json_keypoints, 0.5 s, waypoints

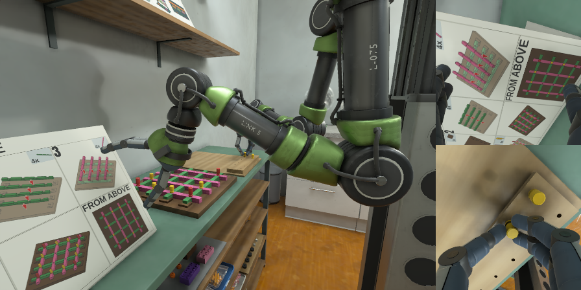R 445 -453 52, 0 0 -100, -73 -68 0, 5, tips 0 -11 146, 12 12 147, -12 11 147. L 471 301 167, 81 17 -56, -55 -12 -83, 126, tips 0 75 145, 12 -74 147, -12 -74 147. Base. Camera 101 659 336, 40 -89 -21, -91 -41 0
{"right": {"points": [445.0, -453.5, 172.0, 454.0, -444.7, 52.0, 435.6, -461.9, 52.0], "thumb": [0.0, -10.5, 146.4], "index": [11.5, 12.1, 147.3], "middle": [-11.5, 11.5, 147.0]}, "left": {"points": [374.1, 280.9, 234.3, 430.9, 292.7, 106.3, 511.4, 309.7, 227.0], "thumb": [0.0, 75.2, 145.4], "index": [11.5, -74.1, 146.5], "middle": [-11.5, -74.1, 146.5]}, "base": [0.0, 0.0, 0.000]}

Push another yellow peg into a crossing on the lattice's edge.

{"right": {"points": [447.4, -384.4, 223.8, 453.5, -378.9, 103.7, 438.9, -392.5, 104.0], "thumb": [0.0, -0.6, 142.0], "index": [11.5, 5.1, 144.2], "middle": [-11.5, 6.9, 144.7]}, "left": {"points": [374.1, 280.9, 234.4, 430.8, 292.7, 106.4, 511.4, 309.7, 227.1]}, "base": [-0.1, -0.2, 0.000]}
